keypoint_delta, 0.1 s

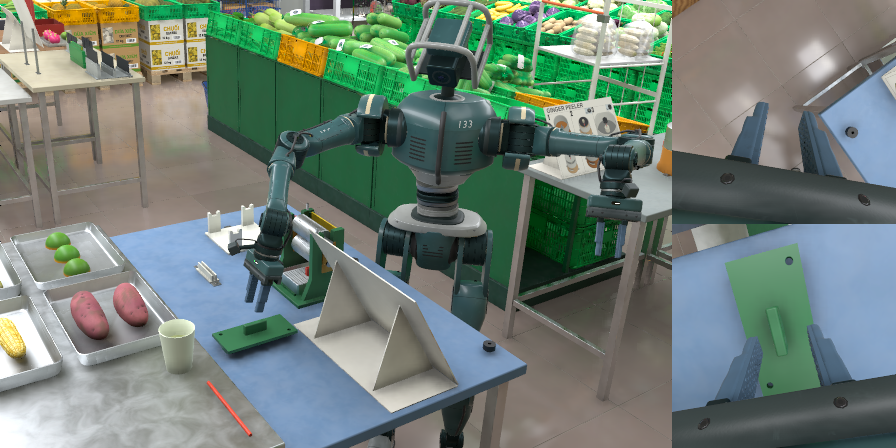R -172 906 1586, -23 96 -14, -53 0 85, 44. L 627 696 1488, -10 90 -42, -97 1 26, 31. Base. Camera 1861, 1 40 92, 100 -3 0

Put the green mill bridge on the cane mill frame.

R502513496
